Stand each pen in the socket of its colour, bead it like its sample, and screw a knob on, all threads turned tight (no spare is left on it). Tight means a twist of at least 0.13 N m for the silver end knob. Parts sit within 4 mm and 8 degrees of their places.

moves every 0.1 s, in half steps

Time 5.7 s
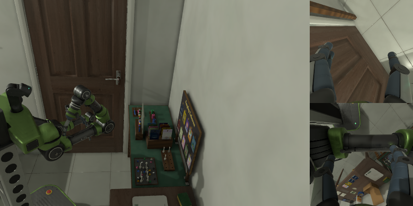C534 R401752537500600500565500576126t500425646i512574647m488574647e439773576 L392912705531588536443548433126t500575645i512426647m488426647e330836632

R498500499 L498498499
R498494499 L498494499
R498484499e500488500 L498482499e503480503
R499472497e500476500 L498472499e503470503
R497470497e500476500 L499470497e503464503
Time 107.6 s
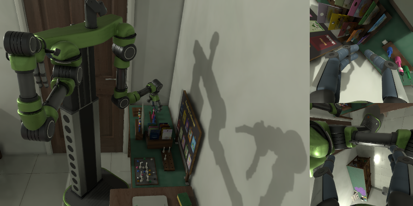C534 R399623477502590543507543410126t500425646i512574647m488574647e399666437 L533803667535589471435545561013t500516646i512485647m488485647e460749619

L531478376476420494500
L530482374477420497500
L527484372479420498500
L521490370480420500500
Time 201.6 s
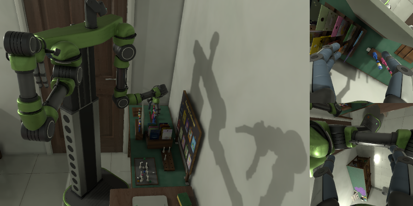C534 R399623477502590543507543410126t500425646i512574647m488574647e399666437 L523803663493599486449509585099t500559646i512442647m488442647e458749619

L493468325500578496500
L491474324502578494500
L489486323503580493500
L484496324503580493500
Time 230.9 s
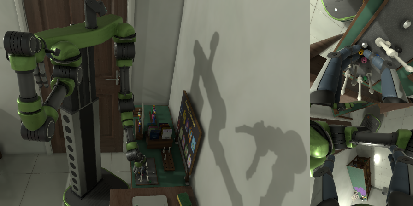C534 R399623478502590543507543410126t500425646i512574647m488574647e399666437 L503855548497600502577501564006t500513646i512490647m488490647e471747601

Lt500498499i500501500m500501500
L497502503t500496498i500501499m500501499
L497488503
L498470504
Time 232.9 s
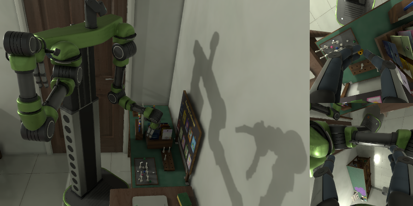C534 R399623477502590543507543410126t500425646i512574647m488574647e399666437 L519807600477597495536513593005t500512646i512490647m488490647e451748630

L548470673504430491500
L542480677511434490500
L533490677516438489500
L525498680519440491500
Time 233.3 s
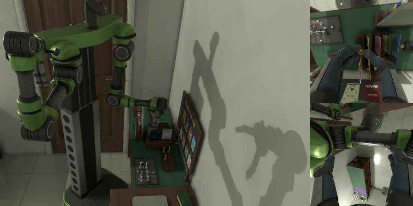C534 R399623477502590543507543410126t500425646i512574647m488574647e399666437 L526803627485598490501510600005t500512646i512490647m488490647e449748624

L516504681521444492500
L509508682522446494500
L500512683521450496500
L495514683520452498500
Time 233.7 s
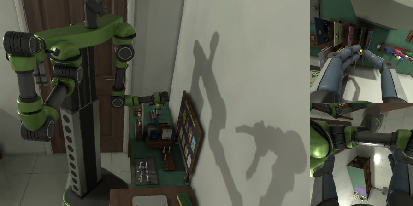C534 R399623477502590543507543410126t500425646i512574647m488574647e399666437 L528804654490599497471501596005t500512646i512490647m488490647e455749620

L491516683518456499500
L489518683513458499500
L487518682511462500500
L487518682507464499500
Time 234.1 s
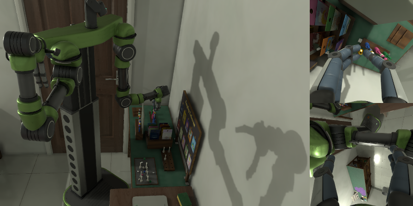C534 R399623477502590543507543410126t500425646i512574647m488574647e399666437 L527806682491600501450494586005t500512646i512490647m488490647e466750624

L491516683502466496500
L495512685499468493500
L499508680494472489500
L499508669495476487500
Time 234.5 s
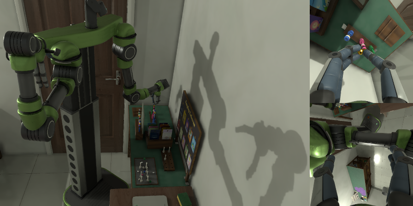C534 R399623478502590543507543410126t500425646i512574647m488574647e399666437 L526809710494600499436497576005t500512646i512490647m488490647e479747637

L500516637496482489500
L501524598
L502522555499494497500
hold
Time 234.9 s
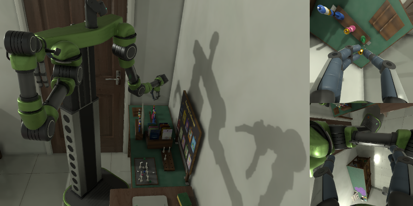C534 R399623478502590543507543410126t500425646i512574647m488574647e399666437 L527812728498600496430501571005t500512646i512490647m488490647e487742651

hold
L498500504
hold
hold
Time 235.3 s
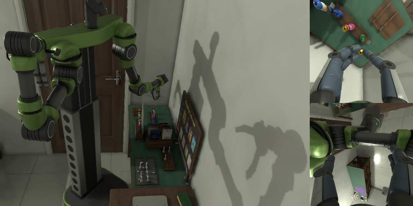C534 R400623478502590543507543410126t500425646i512574647m488574647e399666437 L527812729498600496429501571005t500512646i512490647m488490647e488742652

L489508506499500497500
L479514508498500495500
L480516507
L485514504
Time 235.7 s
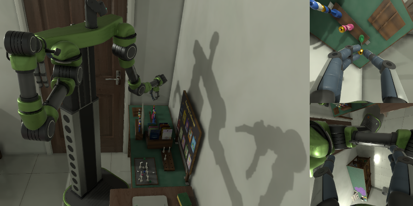C534 R400623478502590543507543410126t500425646i512574647m488574647e399666437 L525814730500600495429503571005t500512646i512490647m488490647e486742652

L495512502
L497514501
L499514502
L499518502
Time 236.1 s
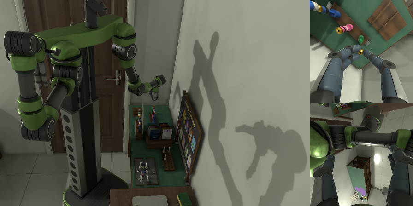C534 R400623478502590543507543410126t500425646i512574647m488574647e399666437 L524816730501600495429504571005t500512646i512490647m488490647e486742652

L499528502
L497544501
L497558501
L498570499
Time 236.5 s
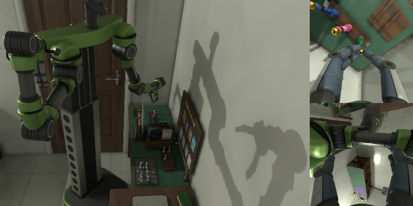C534 R399623478502590543507543410126t500425646i512574647m488574647e399666437 L524822730501600495429504571005t500512646i512490647m488490647e487741654

L500570500
L500562500
L498542499
L497522501
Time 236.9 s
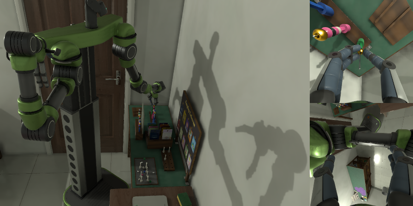C534 R400623478502590543507543410126t500425646i512574647m488574647e399666437 L525832729500600495429504571005t500512646i512490647m488490647e490739657

hold
hold
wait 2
Lt500499500i500501500
Lt500501500i500501500m500501500
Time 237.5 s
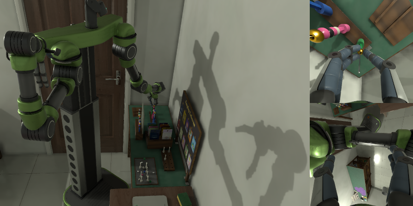C534 R400623478502590543507543410126t500425646i512574647m488574647e399666437 L524833729501600495429504571006t500513646i512490647m488490647e490739658

Lt500502500i500498500m500498500
Lt500503500i500497500m500497500
Lt500504500i500496500m500496500
Lt500502500
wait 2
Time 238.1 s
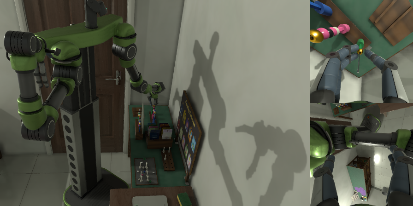C534 R400623478502590543507543410126t500425646i512574647m488574647e399666437 L524833729501600495429504571013t500516646i512486647m488486647e490739658

L499488502
L499466502i500500499
L499430502m500500499
L500388500
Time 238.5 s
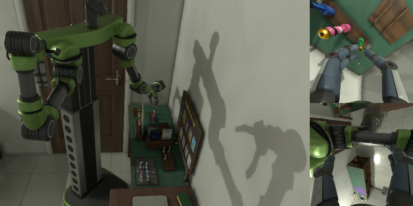C534 R400623478502590543507543410126t500425646i512574647m488574647e399666437 L524827730500600496429503571013t500516646i512486646m488486647e489740656

L502374475497506501500
L508388425494518504500
L514420376491532507500
L519448340490540509500
